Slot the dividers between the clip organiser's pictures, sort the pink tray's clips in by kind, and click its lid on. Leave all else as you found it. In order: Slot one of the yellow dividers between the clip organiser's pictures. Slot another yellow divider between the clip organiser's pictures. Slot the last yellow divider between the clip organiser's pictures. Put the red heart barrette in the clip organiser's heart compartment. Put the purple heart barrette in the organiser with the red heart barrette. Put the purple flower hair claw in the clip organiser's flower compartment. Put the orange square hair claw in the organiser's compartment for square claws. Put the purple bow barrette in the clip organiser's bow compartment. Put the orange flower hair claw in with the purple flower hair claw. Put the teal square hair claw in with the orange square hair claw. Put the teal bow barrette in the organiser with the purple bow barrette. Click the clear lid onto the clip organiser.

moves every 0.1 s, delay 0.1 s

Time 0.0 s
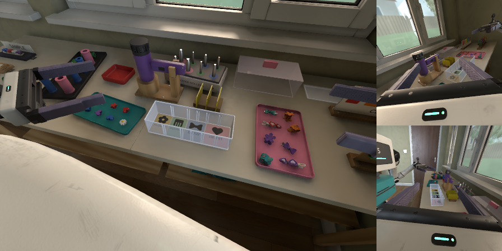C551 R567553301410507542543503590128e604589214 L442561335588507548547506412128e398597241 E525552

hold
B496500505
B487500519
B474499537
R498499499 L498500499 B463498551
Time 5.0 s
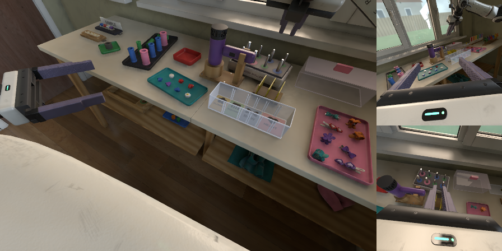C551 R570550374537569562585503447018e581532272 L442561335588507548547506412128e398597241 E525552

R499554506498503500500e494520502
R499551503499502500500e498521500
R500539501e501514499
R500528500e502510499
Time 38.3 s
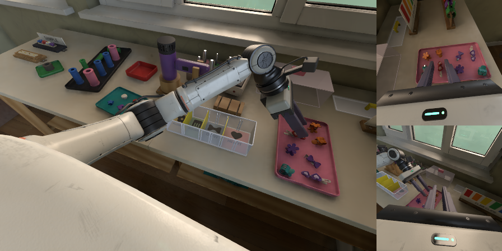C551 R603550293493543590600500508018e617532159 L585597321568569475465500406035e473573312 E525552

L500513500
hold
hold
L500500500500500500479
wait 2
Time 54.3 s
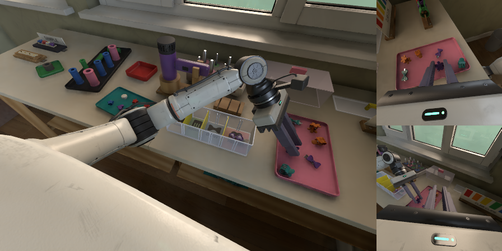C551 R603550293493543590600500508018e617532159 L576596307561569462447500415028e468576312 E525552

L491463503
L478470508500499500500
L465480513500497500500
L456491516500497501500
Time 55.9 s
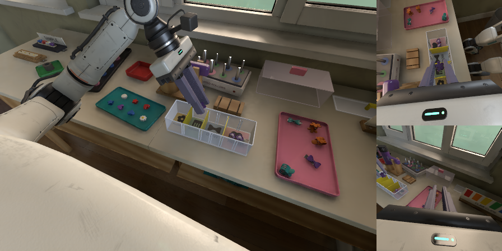C551 R603549293493542590600500508018e617532159 L507582331548586480461500408028e418565319 E525552

L476501509502499506500e485488498
L486501505e492495498
L492500503501499502500e496498499
hold
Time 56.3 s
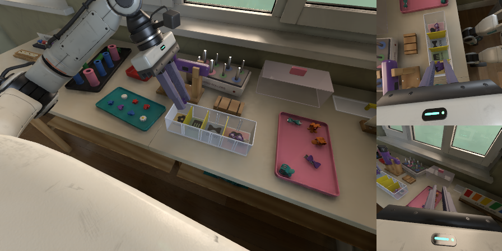C551 R603550293493542590600500508018e617532159 L496582335540590484463500407028e410559318 E525552

hold
L500500500
hold
L500502500
L500512501
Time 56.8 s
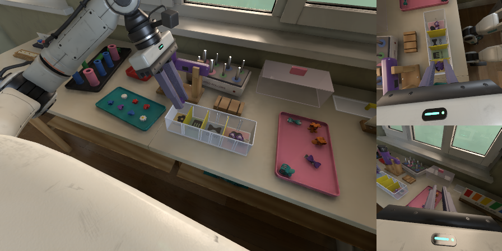C551 R603549293493543590600500508018e617532159 L495582336539591485464500407028e410559318 E525552

L500522501
L501528501
L500530500
L500528500
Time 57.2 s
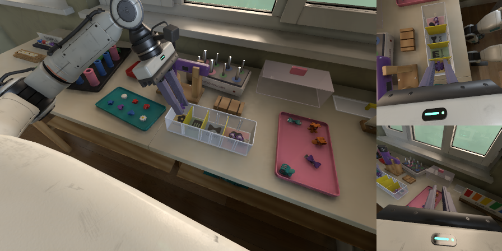C551 R603549293493543590600500508018e617532159 L495592336539591485464500407028e407563315 E525552

L500523500500500500510
L500513500500500500506
hold
hold
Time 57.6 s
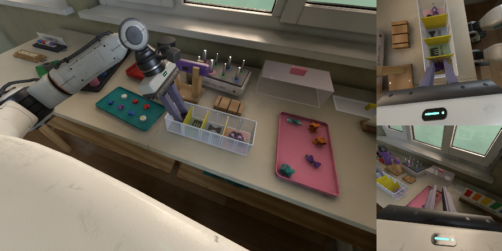C551 R603549293493543590600500508018e617532159 L495600336540591485464500407028e406565313 E525552

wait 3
L500500500
hold
hold
L500486500
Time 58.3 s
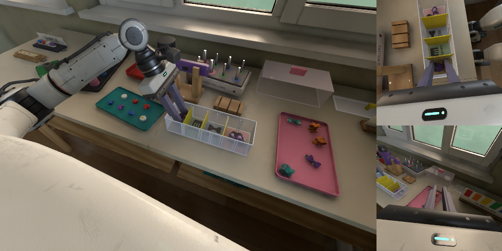C551 R603549293493543590600500508018e617532159 L495600336539591485464500407034e406565313 E525552

L500472500
L501462500
L505461499500500499500
L521470495498499495500
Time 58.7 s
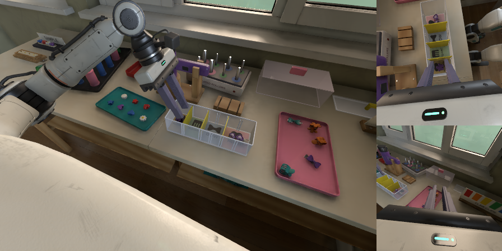C551 R603549293493543590600500508018e617532159 L495590336540591485464500407034e408562316 E525552

L538483492497499492503
L549493490496498490500
L554499489496497489500
L555501489497497489500
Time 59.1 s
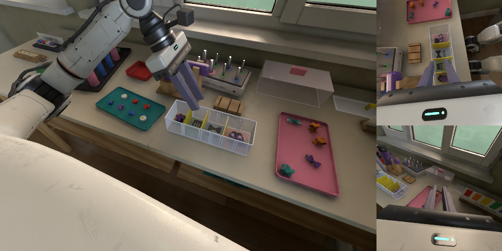C551 R603550293493543590600500508018e617532159 L509580333549585482466500406037e417562320 E525552

L555502490497498489500
L555502490497498490500
L554502489498497491500
L554502489498497492500
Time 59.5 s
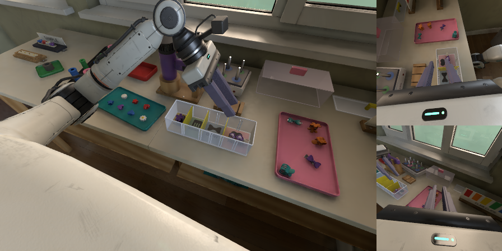C551 R603549293493543590600500508018e617532159 L534581328562576480469500405037e431569320 E525552

L553503490498497493500
L553502491499497494500
L553502490499497494500
L553503490499497495500
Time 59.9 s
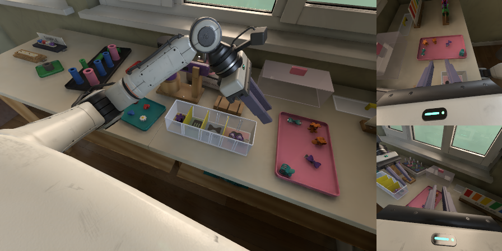C551 R603549293493543590600500508018e617532159 L557582324570569480473500404037e447572319 E525552

L553503491499497496500
L553503491500497497500e538495492
L552504491500497497500e538493491
L551504491500496498500e539492488
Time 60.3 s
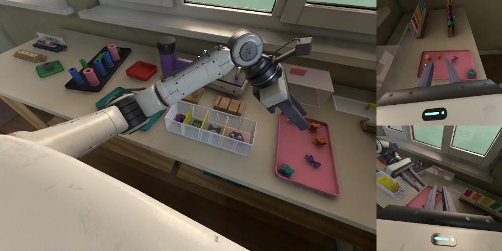C551 R603550293493543590600500508018e617532159 L580584319574564482476500403037e464572316 E525552

L547506492e537492486
L531511495501498499500e524496490
L515516499
L504513501
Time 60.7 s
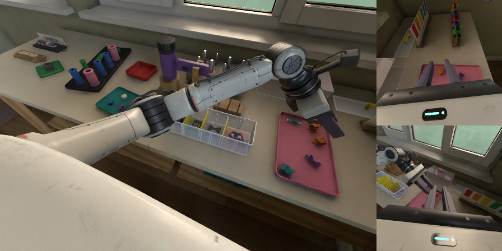C551 R603550293493543590600500508018e617532159 L599587315576563484480500402037e479569311 E525552

L501507500
L500503500
hold
hold
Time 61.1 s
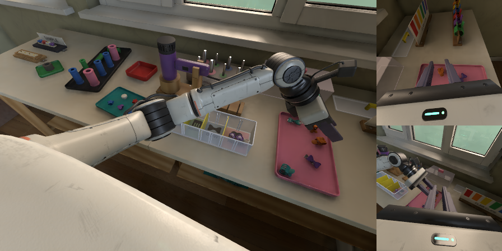C551 R603550293493543590600500508018e617532159 L601590315576563485480500402037e479570310 E525552

hold
L499511500500499500500
L498521500500498500500
L499523500500498500500
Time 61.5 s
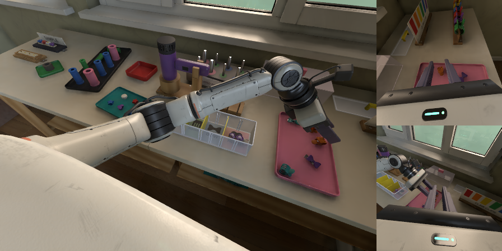C551 R603550293493543590600500508018e617532159 L600594315576563486481500402037e479571310 E525552

L500518501
L500511501
hold
hold
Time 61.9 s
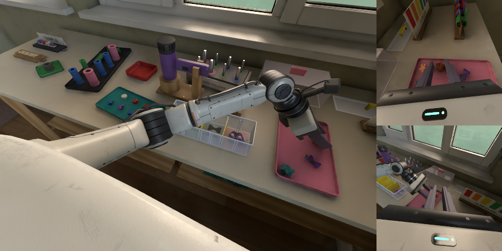C551 R603550293493543590600500508018e617532159 L600600316577563487483500402037e478575308 E525552

L500500500500500500478
hold
hold
hold
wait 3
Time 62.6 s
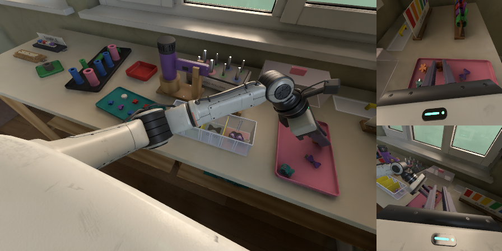C551 R603550293493543590600500508018e617532159 L600600316577563487483500402020e477575308 E525552

L500500500500500500492
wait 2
L500486500500500500504
L499471500
L495462501
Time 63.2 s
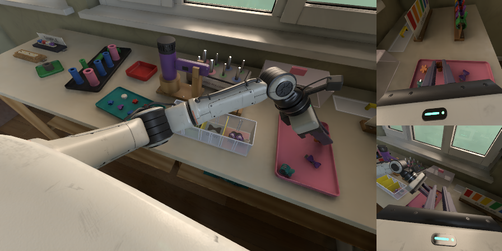C551 R603550293493543590600500508018e617532159 L600596316577563487483501401020e478575308 E525552

L488462502e496484513
L473472504499502501500
L459483507500503501500
L450493509500504502500
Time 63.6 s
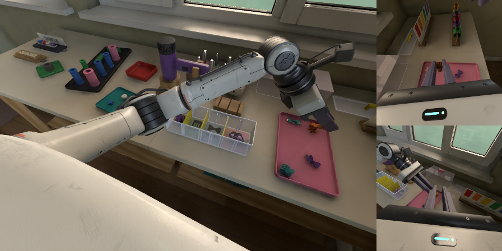C551 R603550293493542590600500508018e617532159 L589582318576563486481501402020e471570315 E525552

L447499509500504503500
L446501509501504504500
L446501509501504506500e461498510
L446502509501504507500
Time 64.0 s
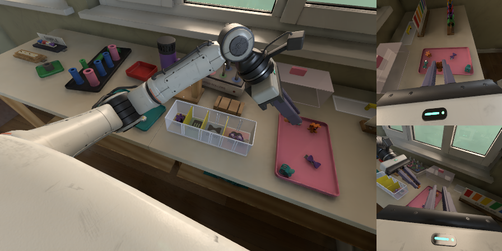C551 R603550293493542590600500508018e617532159 L569581321572567483477501403020e458572318 E525552

L445502509502504508500
L444503509502504509500
L445502510502504509500
L445503511503504510500
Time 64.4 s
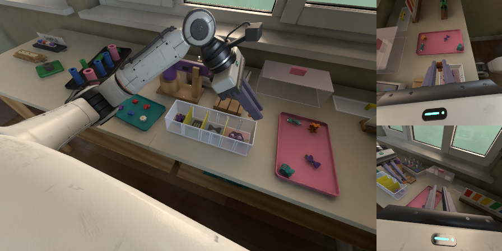C551 R603550293493542590600500508018e617532159 L542582326562576482471501404020e438569321 E525552

L444503511503504512500
L444502510503504513500
L447502510504504512500
L458502508503503510500
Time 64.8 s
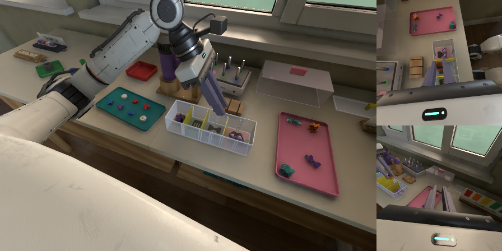C551 R603550293493542590600500508018e617532159 L518582330547587484466501406020e425564322 E525552

L470502505502502508500
L482501503501501505500
L490501502501501503500
L496500501
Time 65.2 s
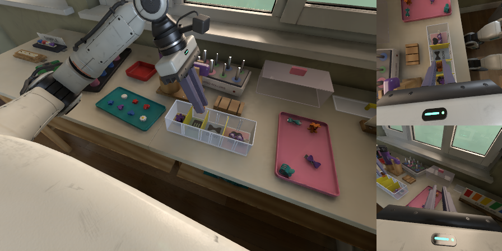C551 R603550293493543590600500508018e617532159 L509583332540590485464500407020e421561321 E525552

hold
L500500500
hold
L500502500
L500512500
L500523500
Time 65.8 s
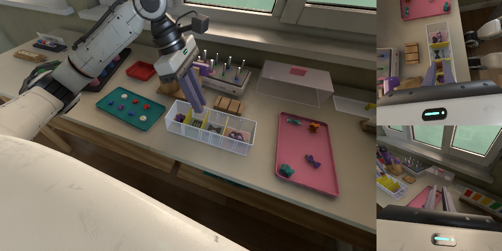C551 R603550293493543590600500508018e617532159 L508583332539591485464500407020e421561321 E525552

L501528500
L500529500
L500527500
L500523500500499500510
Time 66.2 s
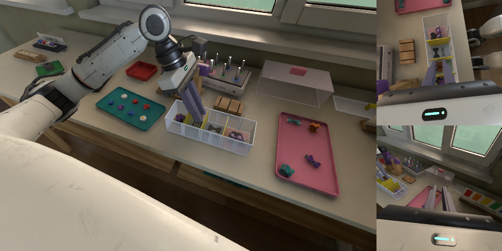C551 R603550293493543590600500508018e617532159 L508594332539591485463500407020e419566319 E525552

L500514500500499500506
L500504500500500500500
L500500500
hold
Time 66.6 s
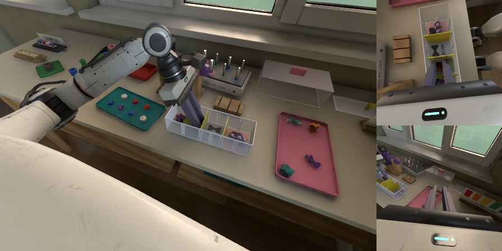C551 R603550293493543590600500508018e617532159 L508601332539591485464500407027e417568317 E525552

hold
hold
hold
L500485500
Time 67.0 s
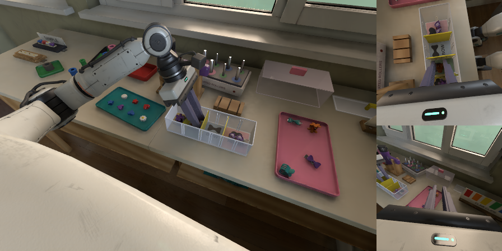C551 R603550293493543590600500508018e617532159 L508601332539591485464500407026e417568317 E525552

L500470500
L501461500
L504460498499501499511e511481512
L519470492497503496500
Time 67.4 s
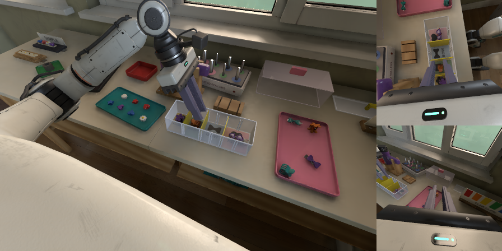C551 R603550293493543590600500508018e617532159 L509585331540590484463500407026e421562321 E525552

L537483484496506492500
L548494480495507490500
L552500479494508489500
L553503478494508490500
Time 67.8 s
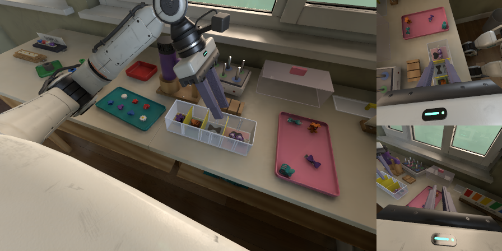C551 R603549293493543590600500508018e617532159 L528581323549583473454499411037e434565323 E525552

L552503478495508491500
L552503478495508491500
L551503478495508492500
L551503478496508493500
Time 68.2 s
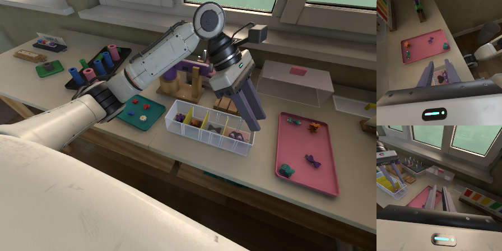C551 R603549293493543590600500508018e617532159 L548582315554574461444498417037e447568322 E525552

L551503478497508493500
L551504478497507494500
L550504479497507495500
L549504480498508495500
